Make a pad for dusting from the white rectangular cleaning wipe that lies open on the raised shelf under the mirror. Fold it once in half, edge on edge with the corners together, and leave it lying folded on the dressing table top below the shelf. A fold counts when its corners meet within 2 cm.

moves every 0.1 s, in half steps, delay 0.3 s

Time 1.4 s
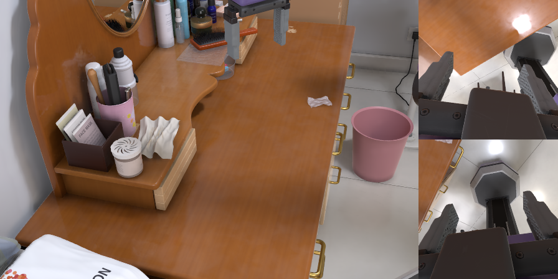C536 R611609551500600500588500547094e694561544 L516611473500600500588500547094e599549464

hold
L493506501500504500500e492502509
L481516502500510500491e481506521
L465528505500516500500e468512536
L454538507500522500495e456516541
L445548506500526500500e446518531
L443554505500528500494e440522531
L440558505501526502500e437524528
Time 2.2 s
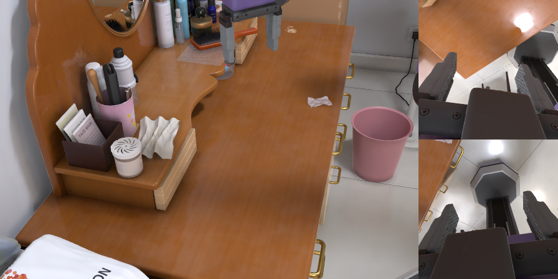C536 R611609551500600500588500547094e694561544 L511615474500600500592500538080e594551469

L440560505501526502496e435524522
L441560507500526503500
L442562508498524501500
L447564507498522501500
L448568506501518502490
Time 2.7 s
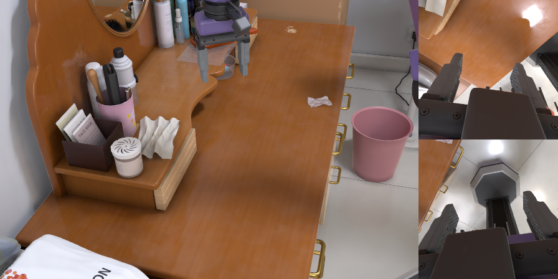C536 R611609551500600500588500547094e694561544 L497628475501600500598499517070e579556474

L449572508501518502500
L448578506501516502500
L451580506501516502500e439542508
L454578504501514502500
L463568505501512502500
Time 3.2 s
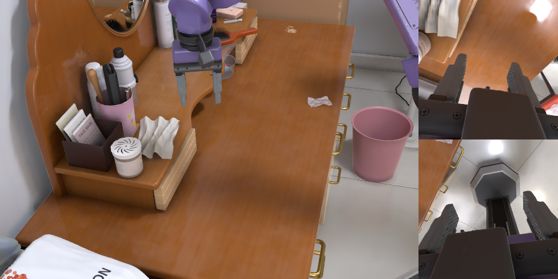C536 R611609551500600500588500547094e694561544 L485645476501600500600499502060e564563474

L470554504498508501500
L481534502498506501500
L491516502
L498504501501500502500
hold
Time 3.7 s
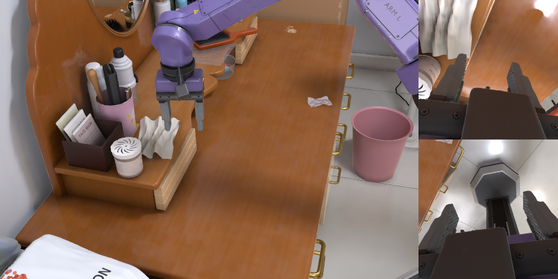C536 R611609551500600500588500547094e694561544 L476659477501600499600499493060e553572475

hold
L500500503500500500486
L490510513
L480522526500500500475
L471532537
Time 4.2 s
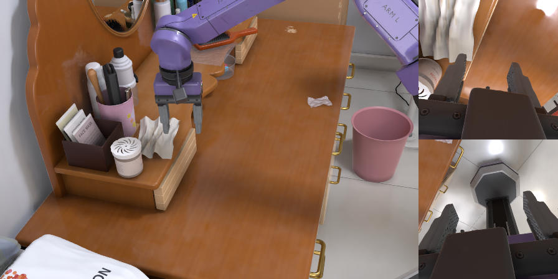C536 R611609551500600500588500547094e694561544 L476660477500600500600500493052e553572475

L466538541500500500490
L469538535
L477536529
L488530517
L495524507
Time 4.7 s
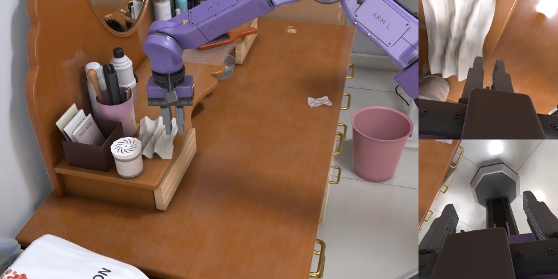C536 R611609551500600500588500547094e694561544 L470667485500600500600499493017e547580477

L498520501
L500518500
L500516500e498510507
L502512499e501508507
hold
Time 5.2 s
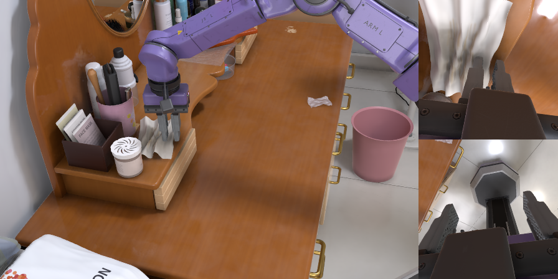C536 R611609551500600500588500547094e694561544 L468673487500600500600500493017e544585478

hold
L500504500
hold
R500500500
L500504500500500500494
hold
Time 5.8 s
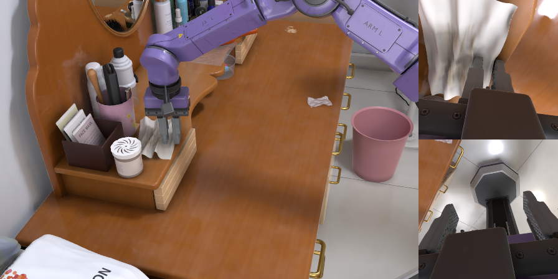C536 R611609551500600500588500547094e694561544 L468674487500600500600500493017e545586479

L500502500
hold
L500502500502500499497
L500502500502500499497
hold
hold
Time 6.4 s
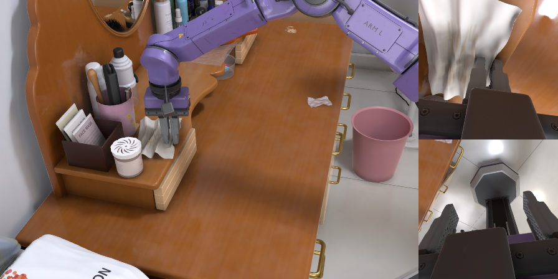C536 R611609551500600500588500547094e694561544 L468674487499600500600501493006e545586479

L502502499499500498495
hold
L502500499
L500490500500500500500
L498478501
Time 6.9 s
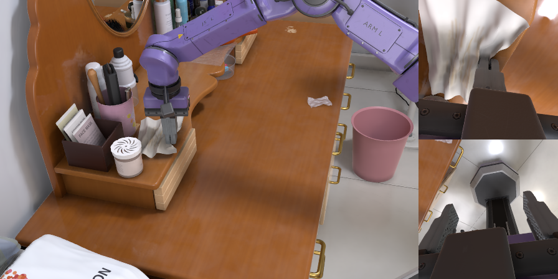C536 R611609551500600500588500547094e694561544 L468674487500600500600500493002e544586479

L498460501503500500500
L498448501
L500438500503500500500
L502432499503500500500
L512422498504500499500
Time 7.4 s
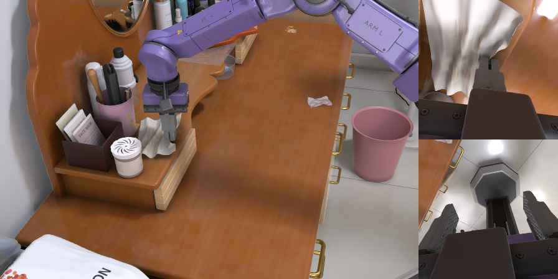C536 R611609551500600500588500547094e694561544 L467669487500600501600500493002e545583477

L522416498506500498500e530454486
L532428498507500499500
L540448496507500499500
L560474495509500498500
L579490493509500498500
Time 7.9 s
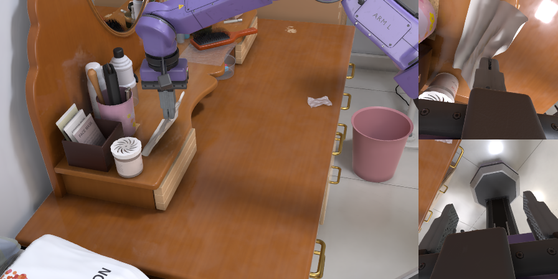C536 R611609551500600500588500547094e694561544 L470652487500600505600500493002e551573474

L596500491
L603500491504500499500e581450501
L602506492504502499500e577458502
L596516491e570468500
L592534492503500497500e558476499
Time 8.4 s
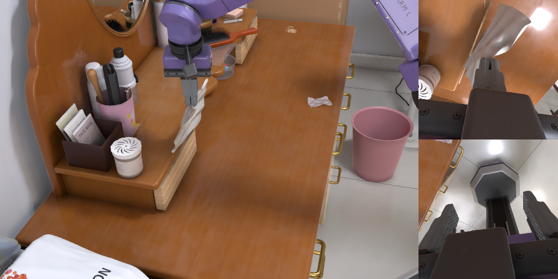C536 R611609551500600500588500547094e694561544 L486648485500599511600501493002e566561472

L589548492e550484501
L585558493e538488503
L577562494e528492503
L563556495e517496502
L546544496502500499500e508498501
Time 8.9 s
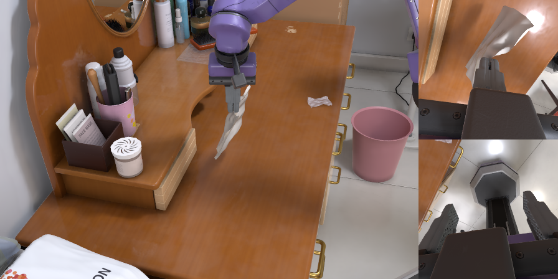C536 R611609551500600500588500547094e694561544 L508654484500599513600501493002e580555473

L526526497
hold
hold
hold
hold
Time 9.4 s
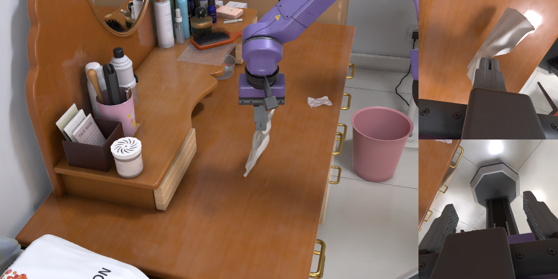C536 R611609551500600500588500547094e694561544 L520664483501599514600500493002e582554473

hold
hold
hold
hold
hold
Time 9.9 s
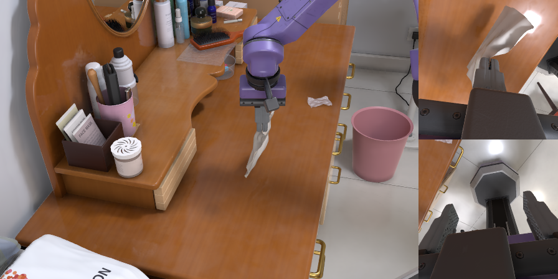C536 R611609551500600500588500547094e694561544 L520665483501599514600500493002e582554473

hold
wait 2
L493510501
L486522501
L474534503
L464540503
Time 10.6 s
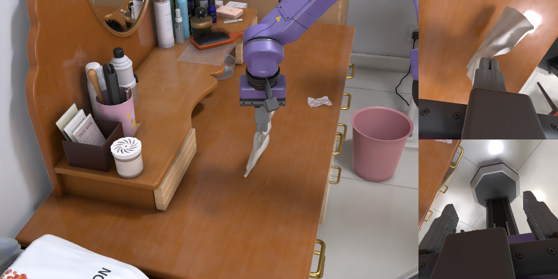C536 R611609551500600500588500547094e694561544 L520665483501599514600500493002e582555473

L454544504500500503500
L447546504501500504500
L444544504501500507500
L443540505502500509500
L444534504502500512500e459532510
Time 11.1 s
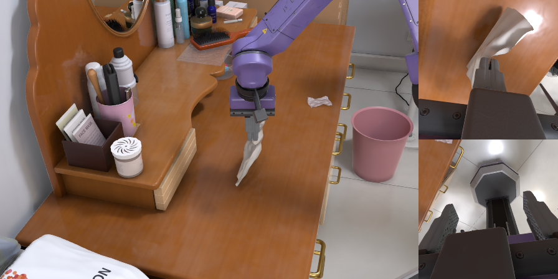C536 R611609551500600500588500547094e695561544 L512673484501599514600500493002e569560474

L447530504502500512500e466528509
L456524503499500511500e474522506
L467516504500500510500e480516501
L481508502e490508500
hold
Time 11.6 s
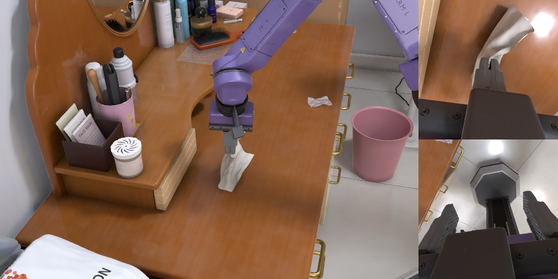C536 R611609551500600500588500547094e695561544 L499682484494599515599507493002e559567476

hold
hold
hold
hold
hold
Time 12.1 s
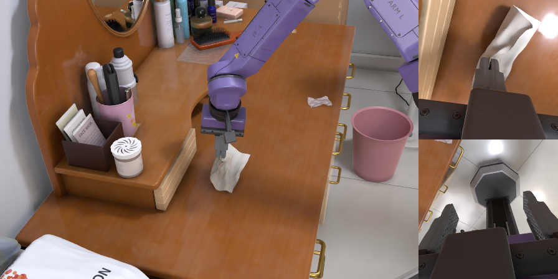C536 R611609551500600500588500547094e694561544 L496684485491598515599510492002e558568476

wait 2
L504502499499506508500
L508506501500514516500
L513510500499520524500
L513512500501518527500
L512514498502512532500
L509516495505506532500
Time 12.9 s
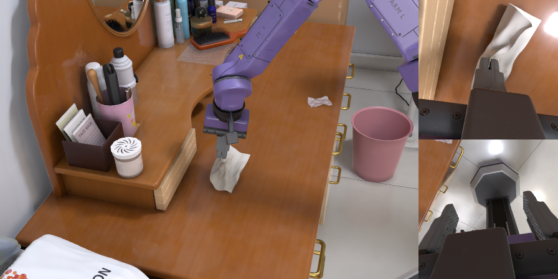C536 R611609551500600500588500547094e694561544 L497685485484597515597518485002e559566474

L508520494506502533500
L506522495506500533500
L506522498506500529500
L507518499505500525500e459542418
L509518498504500517500e472534453
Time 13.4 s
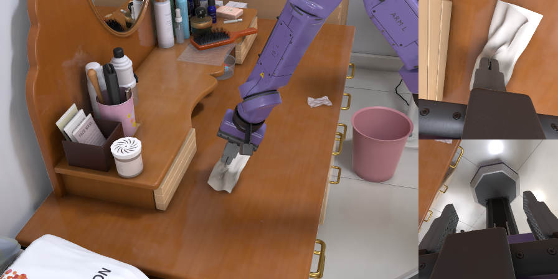C536 R611609551500600500588500547094e694561544 L499689484461590520588543481002e551565448

L509516498504500515500e477528472
L509514498503498510500e483522485
L506512498502498509500e488516494
Le493508501
hold
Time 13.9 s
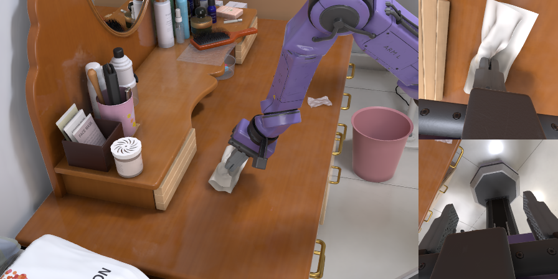C536 R611609551500600500589500547094e695561544 L501693484448583523581556483002e544573436

hold
hold
L502500499
hold
hold
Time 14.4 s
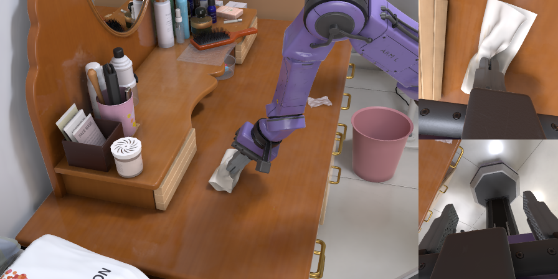C536 R611609551500600500588500547094e694561544 L502694483447582523580557483002e543574436

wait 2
Le502498506
L498500501e503496513
L498500501e503494516
L496498501500500500512e503494516
L497496500e505492516
L500494500e507490515
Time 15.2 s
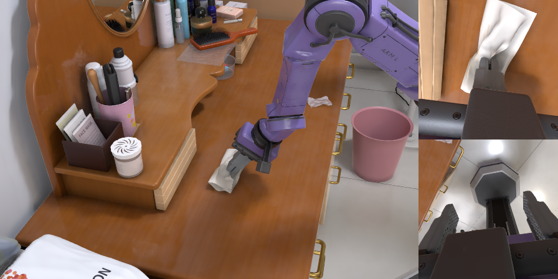C536 R611609551500600500588500547094e694561544 L502694483447582523580557483002e543573438

Le506492511
L501494502
L504486499499500496500e519480513
L506476498498500488500e535464523
L506470495495502481500e544454539
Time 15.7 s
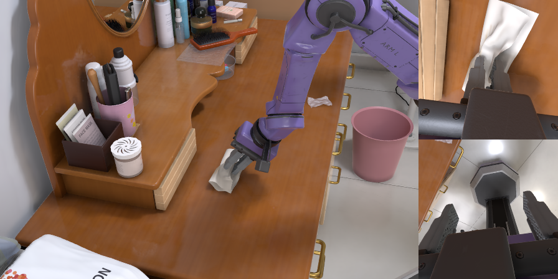C536 R611609551500600500588500547094e694561544 L501693483447582523580557483014e545571440

L502472493490502472496e549456561
L490480485484506459500e553468606
L478486479478510448494e545494641
L467488475472516443500e522526642
L466492474466520445500e493550609
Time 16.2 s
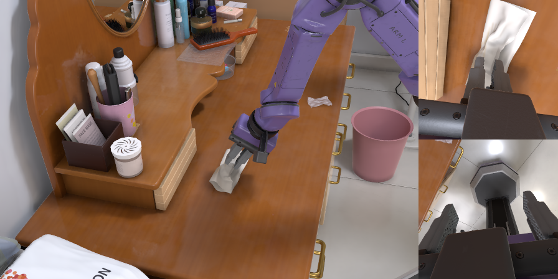C536 R611609551500600500588500547094e694561544 L502688482459589519587545480014e554563452

L474500477472516459500e478552565
L482510484483510475500e475540533
L491528492
L494542499497502497500
L496546501
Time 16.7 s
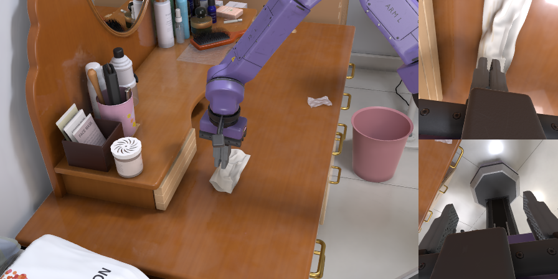C536 R611609551500600500588500547094e695561544 L495687477499600501594501465005e554571474

L494538502
L496528501
L498520501
hold
hold
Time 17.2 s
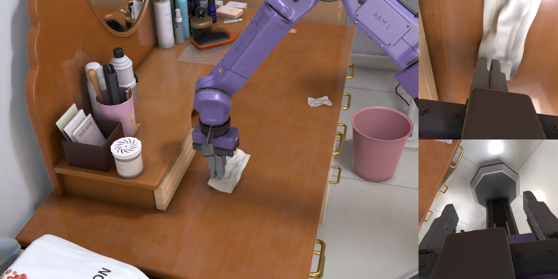C536 R611609551500600500588500547094e695561544 L493695477500600500593499464005e548577475

L500500500
hold
hold
L502484499
L500466497500500500509
L501450494
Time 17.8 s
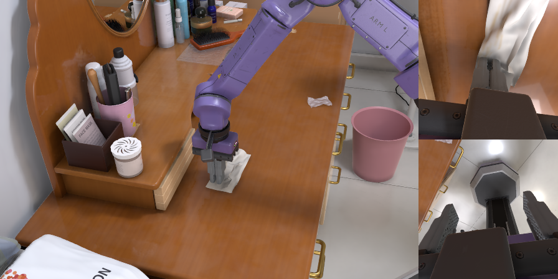C536 R611609551500600500588500547094e694561544 L493697477500600500593500464005e548578475

L502444493500500500521
L505444491
L506444488500500500524
L509446485e531468493
L510446484500500500524e533470494
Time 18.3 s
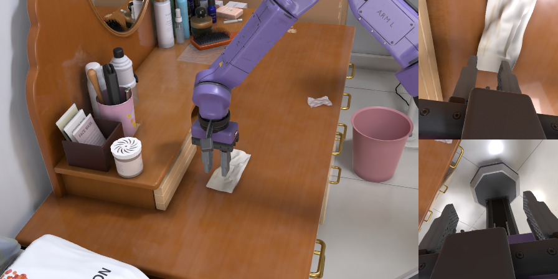C536 R611609551500600500588500547094e694561544 L494687476500600500593500464031e552572473

L513450484
L514454486500500500514
L511462486
L510472490
L505484493
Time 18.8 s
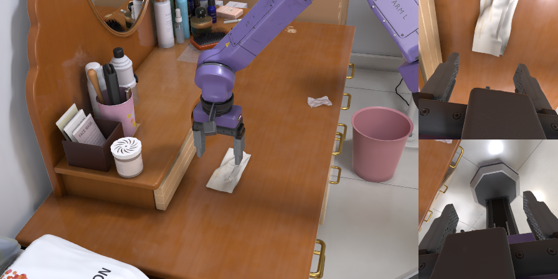C536 R611609551500600500588500547094e694561544 L496675472500600500593501464094e560564471

hold
hold
hold
hold
hold
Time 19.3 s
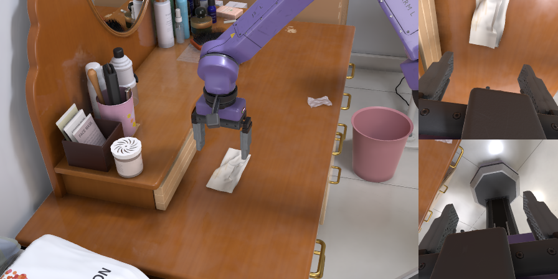C536 R611609551500600500588500547094e694561544 L497671471500600500593500464094e562562470

hold
hold
hold
hold
hold
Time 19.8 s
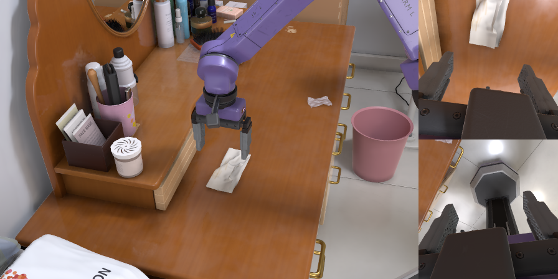C536 R611609551500600500588500547094e694561544 L497671471500600500593500464094e562562470

hold
hold
hold
hold
hold
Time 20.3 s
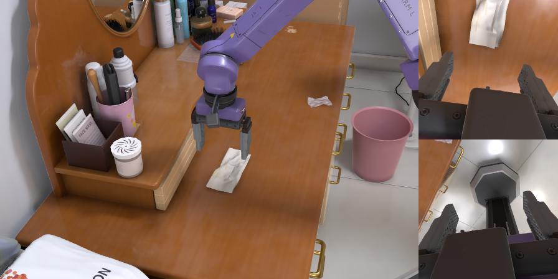C536 R611609551500600500588500547094e694561544 L497671471500600500593500464094e562562470

done
